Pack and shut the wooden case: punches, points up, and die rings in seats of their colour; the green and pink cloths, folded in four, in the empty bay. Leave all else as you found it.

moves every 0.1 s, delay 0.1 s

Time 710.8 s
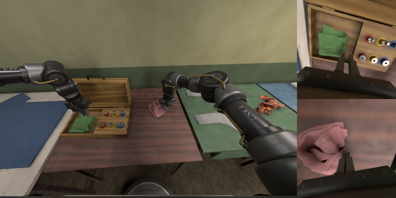C545 R531658376498600500596502528002e564563330 L401628342500600500600500501013e366535299 E500545

R500500500
hold
hold
hold
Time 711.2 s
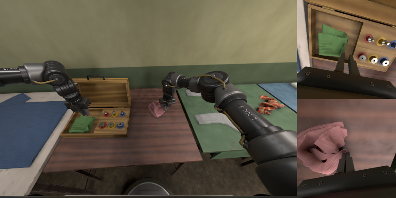C545 R531658376498600500596502528002e564563330 L401628342500600500600500501013e366535299 E500545

R501491500 L504498501502502500517
R501481499 L508495501505505500500
R500468499500499500500 L513490502509509500500
R497459496500497500500 L517487502511511499500
R495453494500495500500 L520485502512513498500
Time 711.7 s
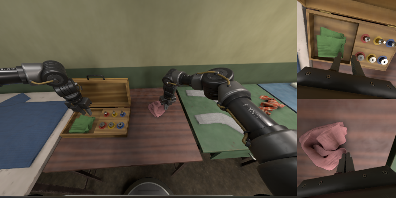C545 R531650376498600500596502529002e566555330 L405626343500600508600500493030e364534297 E500545

R493452490500492500500 L521485503513514498500
R489453486499488500500e503462497 L522485503514515497500
R487454484499485500500e498456495 L523485503514515496500
R485455482500484500500e498456493 L522484502513514496500
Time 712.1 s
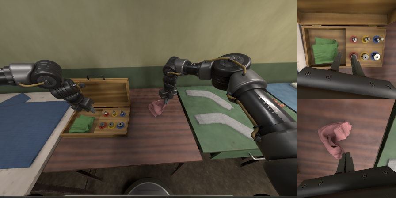C545 R527631372498600500591502542002e568540329 L413620344507596526596500474030e361533293 E500545

R485456481500484499500 L522484502512514495500
R485456481500483500500e495460490 L524484503512515494500
R485456481500483500500e493459488 L524484503512515494500
R485456481500483500500e493461487 L524484502512515493500
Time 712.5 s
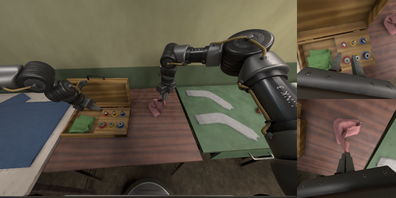C545 R521613364498600500579501561002e567523325 L422614345520590539589500455030e357535288 E500545

R485455481500483499500 L524484501512515492500
R485455482500484499500 L524484501511514492500
R484456482500484500500e489464482 L524483500511514491500
R484456481499483500500e488462478 L525483500510515490500
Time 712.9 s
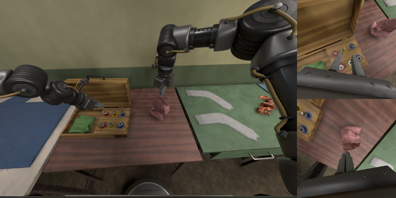C545 R516595357499600500563500578002e564509319 L432607346537580547578501438030e353539284 E500545

R485455481500483500500e487463477 L525483500510515490500
R485455481500483500500 L525483500509515490500
R485456482500483500500 L525482499509515489500
R486458482500484500500 L524483499508515489500
